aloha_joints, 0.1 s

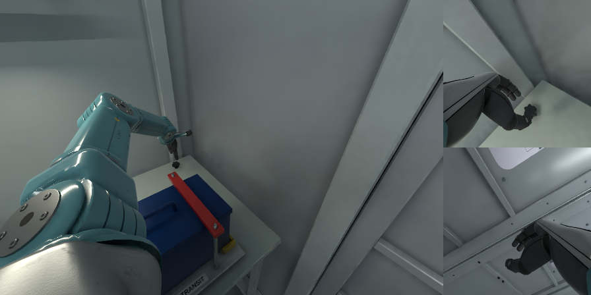R joints -18 34 27 137 15 -53 13, 433 -444 893, 43 -31 -84, 89 -1 46, 30, tips 15 24 124, 21 69 125, 4 69 125. L joints -56 99 18 53 86 -28 75, 358 814 809, 12 -2 -99, -13 -99 0, 48, tips 15 -15 124, 21 -78 125, 4 -79 125. Torso joints 249. Base. Head 57 33. Camera 140 75 1324, 46 70 -54, 84 -54 0
[-0.980, 1.724, 0.307, 0.927, 1.503, -0.497, 1.306, 0.50, 0.015, -0.015, 0.124, 0.021, -0.078, 0.125, 0.004, -0.079, 0.125, -0.314, 0.592, 0.470, 2.394, 0.268, -0.934, 0.224, 0.31, 0.015, 0.024, 0.124, 0.021, 0.069, 0.125, 0.004, 0.069, 0.125, 0.249, 0.000, 0.000, 0.000, 0.995, 0.575]

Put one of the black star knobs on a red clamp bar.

[-1.151, 1.820, 0.236, 0.846, 1.785, -0.366, 1.235, 0.50, 0.016, -0.015, 0.124, 0.021, -0.078, 0.125, 0.004, -0.079, 0.125, -0.316, 0.592, 0.472, 2.394, 0.269, -0.932, 0.223, 0.31, 0.015, 0.024, 0.124, 0.021, 0.069, 0.125, 0.005, 0.068, 0.125, 0.249, 0.000, 0.000, 0.000, 0.995, 0.575]
